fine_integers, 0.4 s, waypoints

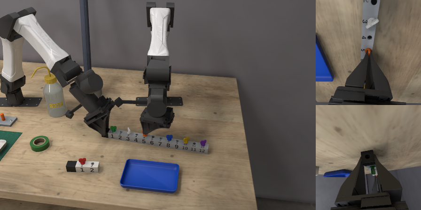R 279 94 20, 15 59 -79, -97 25 0, 25. L 312 242 44, 1 0 -100, -94 35 -1, 2. Camera 1117 256 710, -82 3 -57, 3 100 1
27858,9416,1962,-15740,20271,5375,2466,31247,24242,4449,-17918,25764,-75,246

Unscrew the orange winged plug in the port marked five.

27863,9417,1963,-15730,20276,5367,1434,31240,24242,4454,-17415,26077,-84,3247
